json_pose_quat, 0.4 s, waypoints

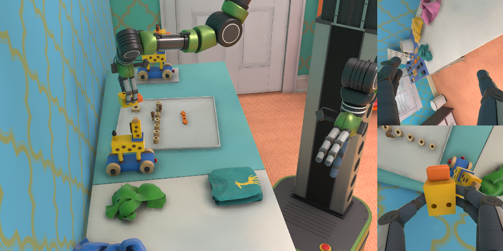R 565 -524 258, 2 -2 -100, 44 90 -1, 40, tips 0 -28 144, 12 29 146, -12 29 146. L 600 221 317, 75 0 -66, -66 0 -75, 126, tips 0 75 145, 12 -74 147, -12 -74 147. Base. Camera 1478 479 1029, -65 -52 -56, -61 79 -4
{"right": {"position": [0.565, -0.524, 0.258], "rotation": [0.012, 0.227, 0.974, -0.007], "gripper": 0.040, "thumb": [0.000, -0.028, 0.144], "index": [0.012, 0.029, 0.146], "middle": [-0.012, 0.029, 0.146]}, "left": {"position": [0.600, 0.221, 0.317], "rotation": [0.290, -0.645, 0.645, -0.290], "gripper": 0.126, "thumb": [0.000, 0.075, 0.145], "index": [0.012, -0.074, 0.147], "middle": [-0.012, -0.074, 0.147]}, "base": [0.000, 0.000, 0.000]}

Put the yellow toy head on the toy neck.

{"right": {"position": [0.596, -0.471, 0.263], "rotation": [0.010, 0.379, 0.925, -0.001], "gripper": 0.025, "thumb": [0.000, -0.004, 0.136], "index": [0.012, 0.007, 0.141], "middle": [-0.012, 0.008, 0.140]}}
